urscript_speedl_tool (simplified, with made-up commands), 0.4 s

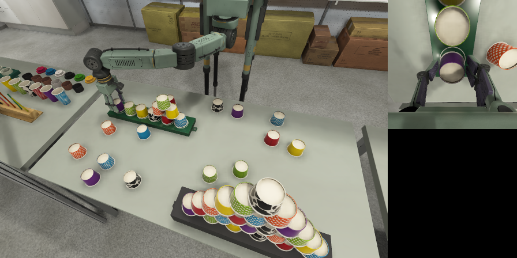R -430 634 686, -1 100 0, -34 -1 -94, 62. Base. Camera 1517, -5 78 62, 100 7 0

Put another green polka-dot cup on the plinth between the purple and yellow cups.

speedl(in_tool([0.000, 0.000, 0.002, 0.00, 0.00, 0.00]), a=5)
rq_move(148)
set_base([0.000, 0.000, 0.000])
